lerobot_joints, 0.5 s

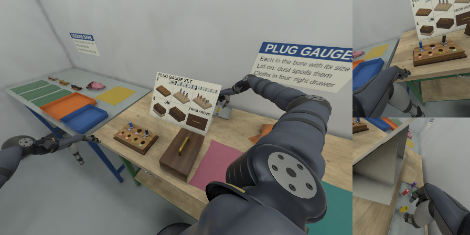R joints 100 95 -109 61 124 -57 -50, 406 -710 989, 0 5 -100, 100 10 1, 17, tips 15 25 124, 15 70 126, 6 43 74, -10 40 66, -22 39 59. L joints 69 24 -70 61 99 -59 -20, 638 48 944, -24 -23 -94, -62 78 -3, 96, tips 15 12 123, 21 -106 124, 4 -106 125, -13 -107 122, -28 -104 102. Torso joints 733. Base. Head -41 41. Camera 113 -56 1452, 56 -50 -66, -66 -75 0
{"right_j1.pos": 99.7, "right_j2.pos": 95.0, "right_j3.pos": -108.6, "right_j4.pos": 60.8, "right_j5.pos": 123.8, "right_j6.pos": -56.8, "right_j7.pos": -50.2, "right_grip.pos": 18, "right_thumb_x.pos": 15.2, "right_thumb_y.pos": 24.5, "right_thumb_z.pos": 124.4, "right_index_x.pos": 15.0, "right_index_y.pos": 70.0, "right_index_z.pos": 125.8, "right_middle_x.pos": 6.2, "right_middle_y.pos": 43.3, "right_middle_z.pos": 73.6, "right_ring_x.pos": -9.8, "right_ring_y.pos": 40.4, "right_ring_z.pos": 66.1, "right_little_x.pos": -21.7, "right_little_y.pos": 38.7, "right_little_z.pos": 59.2, "left_j1.pos": 69.0, "left_j2.pos": 23.5, "left_j3.pos": -70.3, "left_j4.pos": 60.6, "left_j5.pos": 98.8, "left_j6.pos": -58.8, "left_j7.pos": -20.1, "left_grip.pos": 100, "left_thumb_x.pos": 15.1, "left_thumb_y.pos": 12.0, "left_thumb_z.pos": 123.1, "left_index_x.pos": 21.1, "left_index_y.pos": -105.7, "left_index_z.pos": 124.2, "left_middle_x.pos": 4.0, "left_middle_y.pos": -106.2, "left_middle_z.pos": 125.3, "left_ring_x.pos": -12.5, "left_ring_y.pos": -106.9, "left_ring_z.pos": 121.5, "left_little_x.pos": -28.1, "left_little_y.pos": -104.4, "left_little_z.pos": 102.2, "t1.pos": 732.9, "forward.pos": 0.0, "left.pos": 0.0, "turn_left.pos": 0.0, "pan.pos": -41.3, "tilt.pos": 41.4}

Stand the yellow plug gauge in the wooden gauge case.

{"right_j1.pos": 97.6, "right_j2.pos": 94.0, "right_j3.pos": -111.5, "right_j4.pos": 60.2, "right_j5.pos": 127.7, "right_j6.pos": -53.3, "right_j7.pos": -52.7, "right_grip.pos": 18, "right_thumb_x.pos": 15.1, "right_thumb_y.pos": 24.6, "right_thumb_z.pos": 124.4, "right_index_x.pos": 14.8, "right_index_y.pos": 70.3, "right_index_z.pos": 125.8, "right_middle_x.pos": 6.1, "right_middle_y.pos": 43.4, "right_middle_z.pos": 73.9, "right_ring_x.pos": -9.8, "right_ring_y.pos": 40.5, "right_ring_z.pos": 65.7, "right_little_x.pos": -21.5, "right_little_y.pos": 38.6, "right_little_z.pos": 59.2, "left_j1.pos": 69.1, "left_j2.pos": 23.5, "left_j3.pos": -70.3, "left_j4.pos": 60.7, "left_j5.pos": 98.8, "left_j6.pos": -58.8, "left_j7.pos": -20.1, "left_grip.pos": 100, "left_thumb_x.pos": 15.1, "left_thumb_y.pos": 12.0, "left_thumb_z.pos": 123.1, "left_index_x.pos": 21.1, "left_index_y.pos": -105.7, "left_index_z.pos": 124.2, "left_middle_x.pos": 4.0, "left_middle_y.pos": -106.2, "left_middle_z.pos": 125.3, "left_ring_x.pos": -12.5, "left_ring_y.pos": -106.9, "left_ring_z.pos": 121.5, "left_little_x.pos": -28.1, "left_little_y.pos": -104.4, "left_little_z.pos": 102.2, "t1.pos": 732.9, "forward.pos": 0.1, "left.pos": 0.0, "turn_left.pos": 0.0, "pan.pos": -41.3, "tilt.pos": 41.4}
